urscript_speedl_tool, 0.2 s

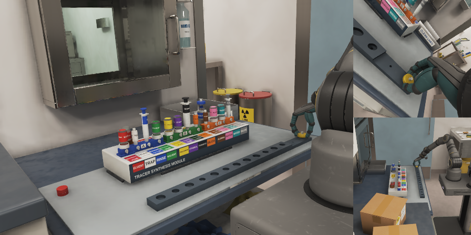R 394 331 979, 0 100 0, -61 0 79, 23, tips 13 21 104, 20 57 105, 5 57 105. Base. Camera 1145, -2 25 97, 100 7 0

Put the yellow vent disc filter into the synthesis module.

speedl(in_tool([0.006, 0.004, -0.081, 0.00, 0.00, 0.00]), a=5)
rq_move(229)
set_thumb([0.000, 0.000, 0.000])
set_index([0.000, 0.001, 0.005])
set_middle([0.000, 0.000, 0.000])
set_base([0.000, 0.000, 0.00])
